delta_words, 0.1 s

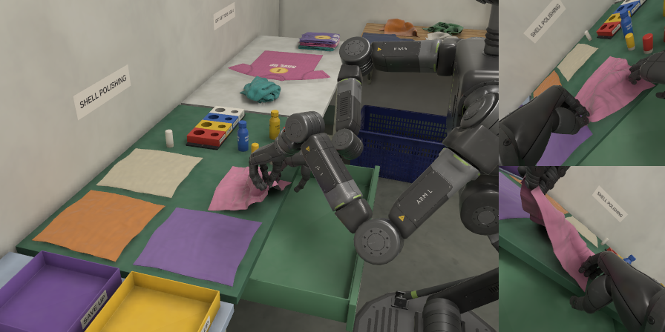R 105 766 1225, -33 94 9, -90 -34 26, 50, tips 15 14 125, 21 80 126, 4 79 126, -12 80 122, -28 81 109. L 39 666 1073, -1 100 1, 85 2 -53, 0, tips 15 -41 125, 22 -52 126, 2 -47 124, -13 -47 122, -28 -49 109. Base. Camera 1553, -1 50 87, 100 1 0

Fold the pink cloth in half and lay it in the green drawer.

R down 4 near 1 open 1t500500500m500500500r500500500l500499500 L right 0t506459476i496527486m503509495l500499500 B500500500
